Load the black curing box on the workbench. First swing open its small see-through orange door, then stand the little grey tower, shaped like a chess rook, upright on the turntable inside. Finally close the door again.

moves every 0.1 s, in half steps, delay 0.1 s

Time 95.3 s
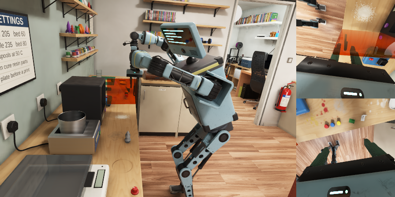C519 R469556668500600500490499599110e544515682 L481591568500600500400500494015e516538500

hold
hold
hold
L497500499500502500500
L500500491500506500500
L504500480497512499500
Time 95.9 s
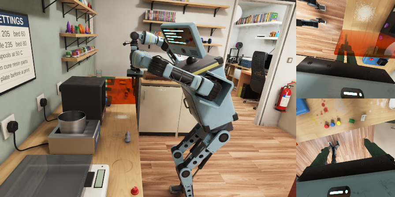C519 R469556668500600500490500599110e544515682 L482591568500600500400500495009e517538499

L506500462496522500500e506490468
L508502445493530499500
L505502433493536499500
L501502430493538499500
L496502428491538500500
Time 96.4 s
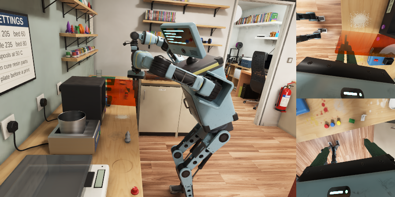C519 R470556668500600500490500599110e544515682 L484591554498600496402499521008e519537487

L490502429489538501500
L483502430490538503500
L479500430492540502500
L473500431493540504500
L468500435491538504500
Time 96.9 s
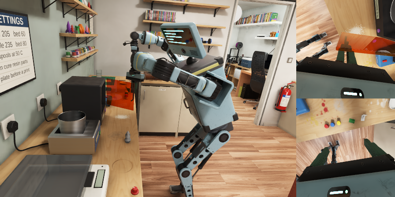C519 R470556668500600500490499599110e544515682 L481591535493599491416499554008e522539473

L464500440491538504500
L458500443494540505500e514502469
L453500445494540505500
L450500449492538506500
L446500455493538508500
